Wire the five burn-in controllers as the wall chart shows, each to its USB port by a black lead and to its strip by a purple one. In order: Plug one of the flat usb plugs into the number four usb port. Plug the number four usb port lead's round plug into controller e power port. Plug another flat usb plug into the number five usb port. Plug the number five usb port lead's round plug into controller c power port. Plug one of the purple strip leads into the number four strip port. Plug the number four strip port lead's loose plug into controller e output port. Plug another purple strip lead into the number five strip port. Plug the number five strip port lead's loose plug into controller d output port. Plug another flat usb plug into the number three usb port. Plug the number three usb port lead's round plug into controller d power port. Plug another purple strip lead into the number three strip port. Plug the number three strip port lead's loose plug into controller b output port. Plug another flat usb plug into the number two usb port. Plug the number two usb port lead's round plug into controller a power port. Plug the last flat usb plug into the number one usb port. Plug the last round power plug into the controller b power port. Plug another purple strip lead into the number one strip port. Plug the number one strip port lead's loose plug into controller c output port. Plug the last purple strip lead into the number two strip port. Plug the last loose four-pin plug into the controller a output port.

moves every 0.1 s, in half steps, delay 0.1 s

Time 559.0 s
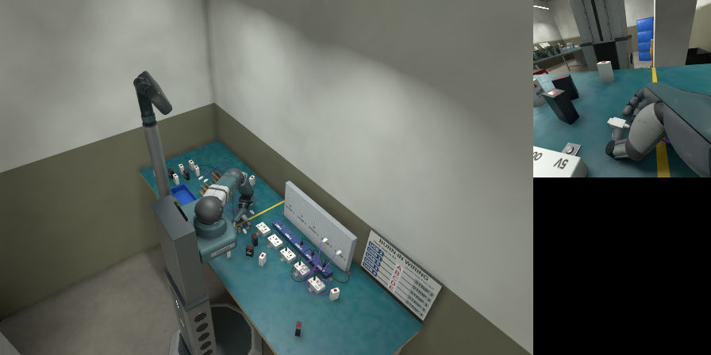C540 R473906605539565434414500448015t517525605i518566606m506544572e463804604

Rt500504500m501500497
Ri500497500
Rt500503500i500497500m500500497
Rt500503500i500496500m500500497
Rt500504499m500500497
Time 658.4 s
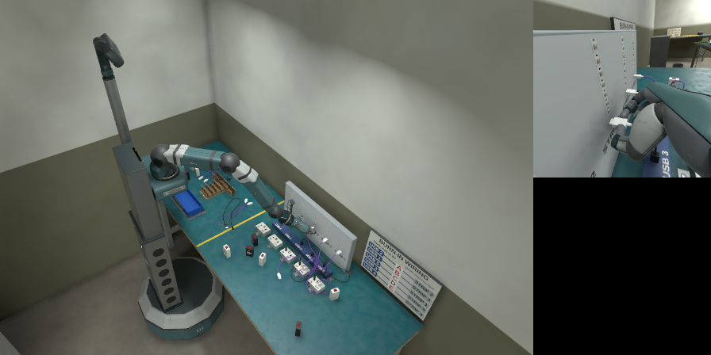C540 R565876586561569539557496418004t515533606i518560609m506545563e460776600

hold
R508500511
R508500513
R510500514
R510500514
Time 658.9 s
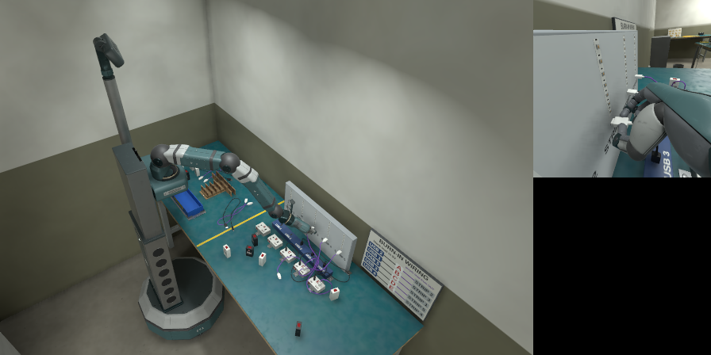C540 R566876586561569540558496419003t514536605i518561610m506545563e460776600

Rt507524484
hold
hold
hold
hold
hold
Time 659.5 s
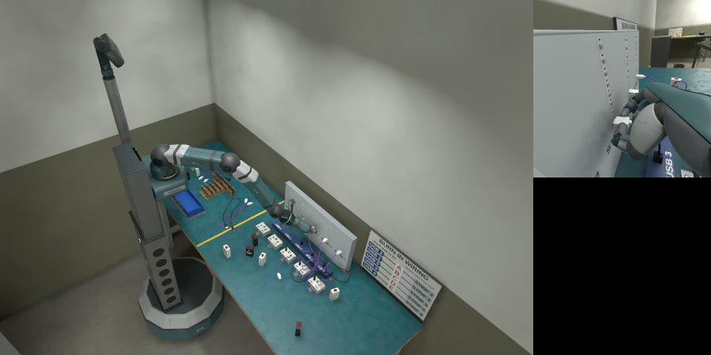C540 R566876587561569540558496419002t515536604i518561610m506545563e460777600

hold
R503502507
R501502506
R499502504
R497502504
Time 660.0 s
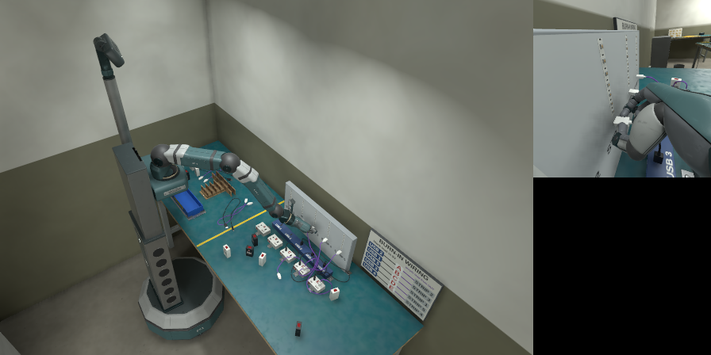C540 R566876587561569540558496419002t515536605i518561610m506545563e460777600

R496502501
R496502501
hold
R499502504
R501502504
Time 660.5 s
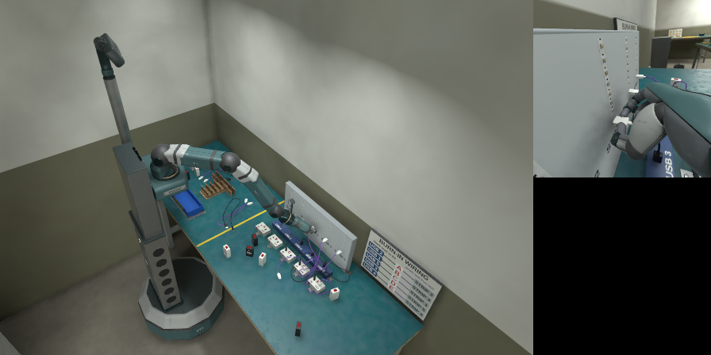C540 R566876587561569539558495419003t516535605i519561610m506545563e460776600

R503502507
R507502509
R508502511500498500500
R510502512
R510502514
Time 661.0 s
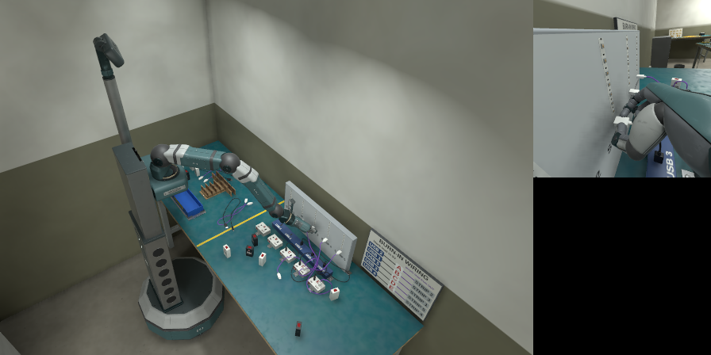C540 R566876587561569540558496419003t516535605i518561610m506545563e460777600

R510502514
R510502514
hold
R506502511
R503502509
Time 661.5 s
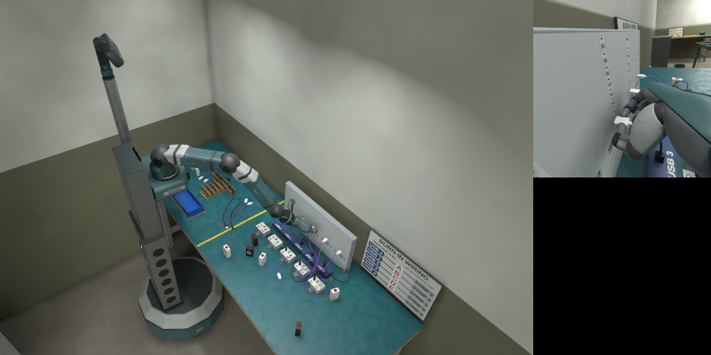C540 R566876588561569540558496419003t516535605i518561610m506545563e460777600

R501502506
R499502504
R499500504
hold
hold
Rt503514492i503482490
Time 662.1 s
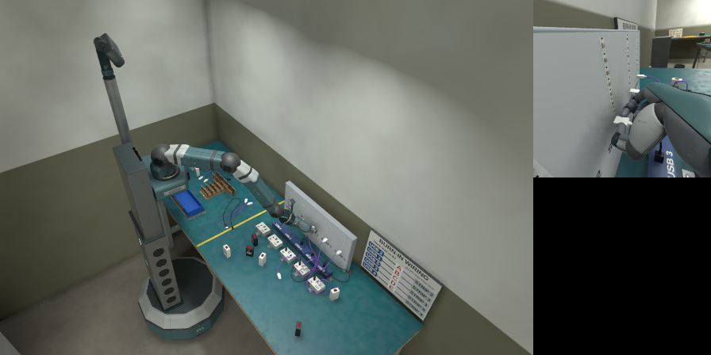C540 R566876588561569540558495419003t516535605i518561610m506545563e460777600

Rt499500500i500499500
Rt500498500i500502500
Rt500496501i500504500
Rt500489500i500510498m500499503
Rt500490500i499509497m500499507
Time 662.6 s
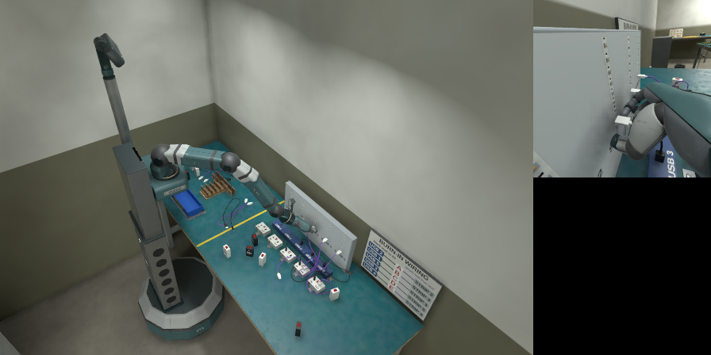C540 R566876588560569540559495419010t516531606i518567610m506545563e460777601

Rt501493500i499506498m500498507
R500500498500500500500i499500500m500500506
Ri500498500m500500506
Ri500498500m500500504
R496498499m500501504
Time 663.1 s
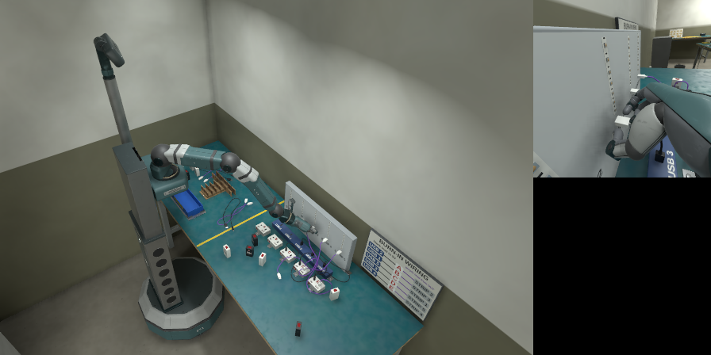C540 R566876588560569540559495419018t517524606i517571608m506543573e460777600

R491490494m500501503
R485484491500502500500
R482478489m500500499
R482480489500502500500
R484480489500502500500
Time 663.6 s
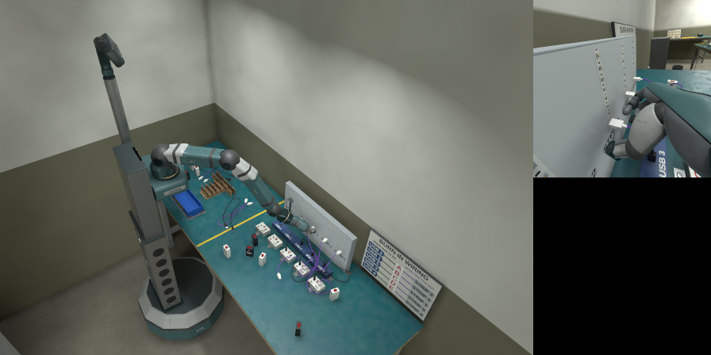C540 R563872586561569539557495418019t517524606i517570608m506544575e459770599

R487480492
R494474497
R498462502
R497446508500498502500
R489432520497494504500
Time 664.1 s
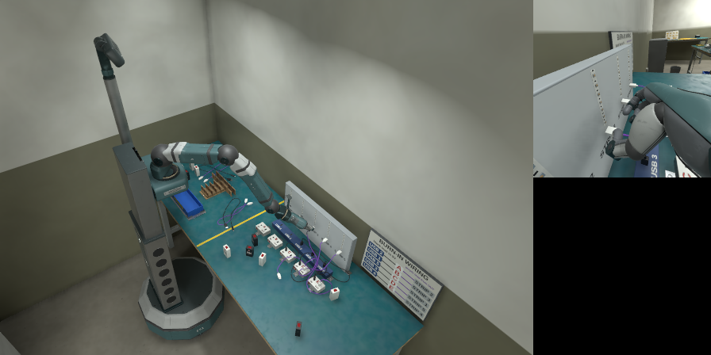C540 R561864585561569538557495418019t517524606i517570608m506544574e458761599

R478428537493490507500
R464438557489484508500
R453450573484478512500
R446460584482474513500
R439464587481472515500
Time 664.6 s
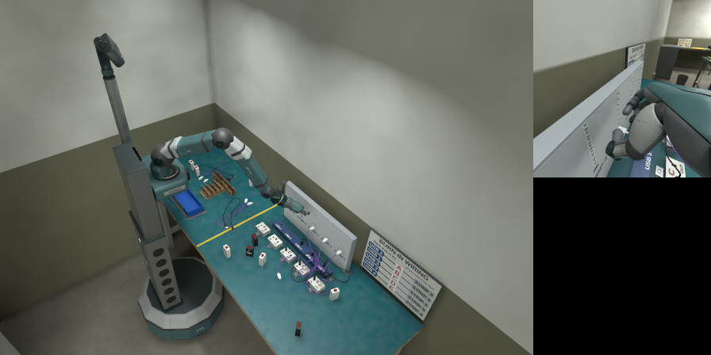C540 R550849600549578538569491428019t517524606i517570608m506544574e451741606

R435468587482472513500
R433472584482472513500
R436480581482470513500
R436490579482470513500
R437502575482470511500
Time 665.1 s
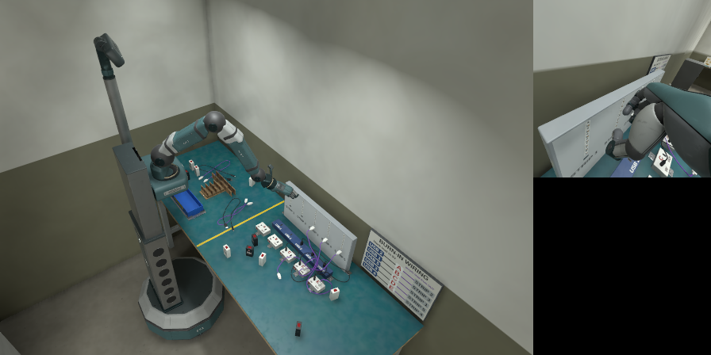C540 R533843620531589534586490450019t517524606i517570608m506544574e443726615

R440512571482468511500
R440520569482468511500
R438522567482468511500
R439520563482468509500
R444518560482468509500
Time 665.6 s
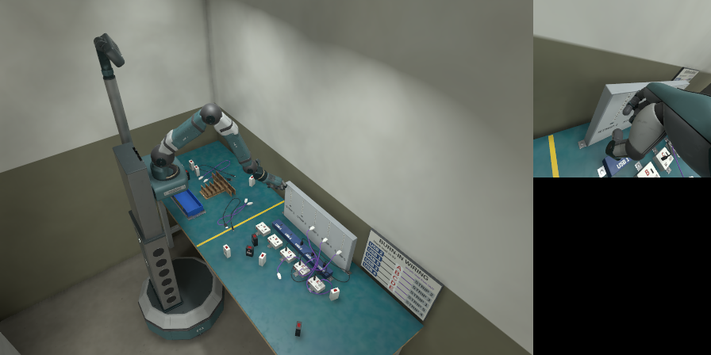C540 R516848636514596524597492478019t517524606i517570608m506544574e439722623

R454514559482468509500
R464510559483468507500
R476504561485468508500
R488498563485468508500
R494496564485468508500
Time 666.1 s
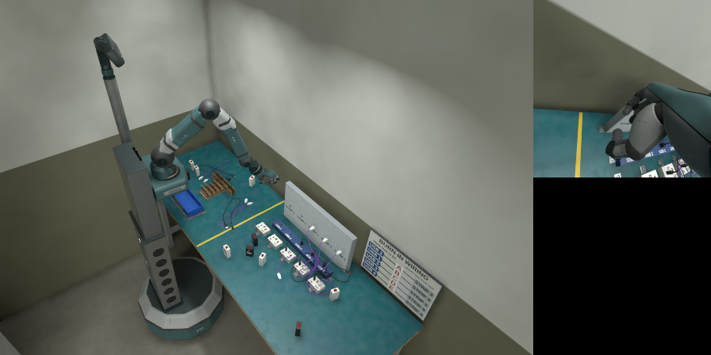C540 R507850650502599511600497508019t517524606i517570608m506544574e437721630

R495496564485468506500
R494496564485468506500
R490494563485466506500
R486494562485466506500
R482494560485466504500
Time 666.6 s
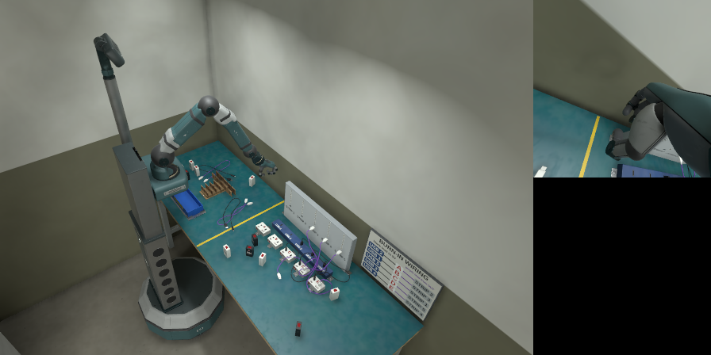C540 R505849666496600495593505537019t517524606i517570608m506544574e435721638

R476496557485468504500
R473496554485468504500
R469496554485466504500
R467496553485466504500
R465494551485466504500
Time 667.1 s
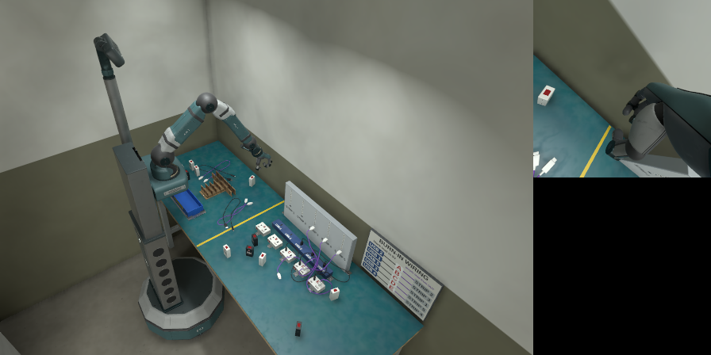C540 R498848679497598480577515562019t517524606i517570608m506544574e432721645

R464496549487466504500
R464496549487466504500
R463496551487466504500
R465496551487466504500
R468496549488466502500
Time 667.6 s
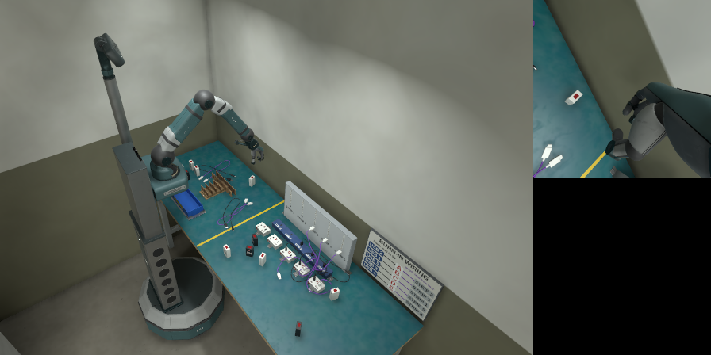C540 R489846691502595468554526580019t517524606i517570608m506544574e428721651

R469496550488466502500
R467496551488466502500
R467496551488466502500
R466496549488466502500
R466496547489466502500
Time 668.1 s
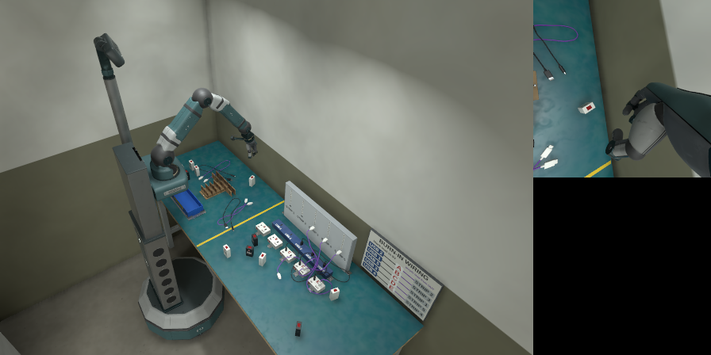C540 R482845703512591459526537589019t517524606i517570608m506544574e425723658

R466496547489466502500
R466496549489466502500
R464498549489466502500
R464496547489466502500
R464496547489464502500
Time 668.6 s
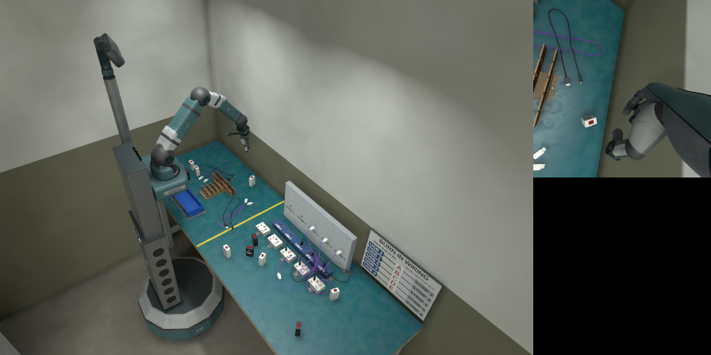C540 R473844715524587456497546589019t517524606i517570608m506544574e421725665

R462496546489464502500
R460496546489466502500
R460496544489466502500
R459496540489464502500
R454496535489464502500
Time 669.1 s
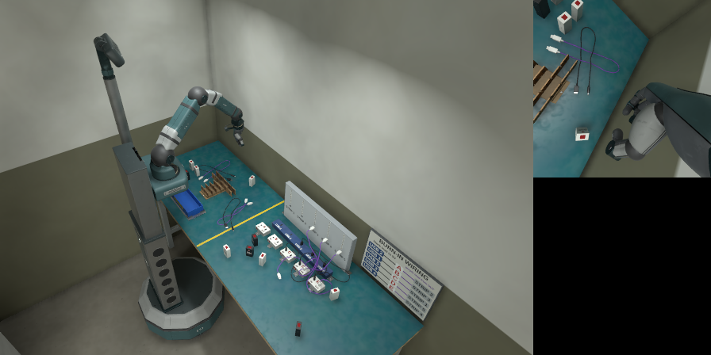C540 R464843727536583458468554578019t517524606i517570608m506544574e416728672

R450496532491466503500
R447496526491466503500
R444496519491464503500
R443496515491464503500
R443496515491464503500
